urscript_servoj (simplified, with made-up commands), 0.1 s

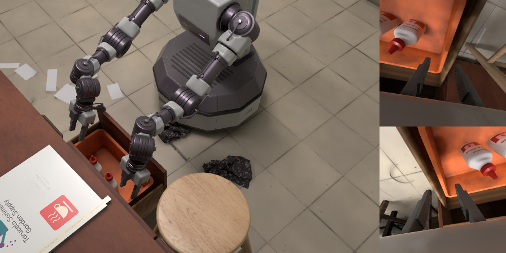R joints 62 -4 -25 46 -55 -75 77, 725 -32 274, 41 0 -91, 1 100 0, 55. L joints 55 2 6 54 41 -88 -48, 729 301 272, 35 -1 -94, 2 100 0, 54. Torso joints 108. Camera 1094 949 1636, -43 -42 -80, -73 68 4
right: servoj([1.0786, -0.0656, -0.4402, 0.7990, -0.9601, -1.3152, 1.3448])
right: rq_move(121)
left: servoj([0.9577, 0.0331, 0.1077, 0.9435, 0.7102, -1.5299, -0.8328])
left: rq_move(123)
set_torso([0.108])

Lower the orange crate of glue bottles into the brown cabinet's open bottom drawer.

right: servoj([1.0869, -0.1053, -0.2666, 0.8684, -1.1761, -1.4803, 1.4575])
right: rq_move(96)
left: servoj([0.9520, 0.0890, -0.0248, 1.0637, 0.7822, -1.6981, -0.8248])
left: rq_move(96)
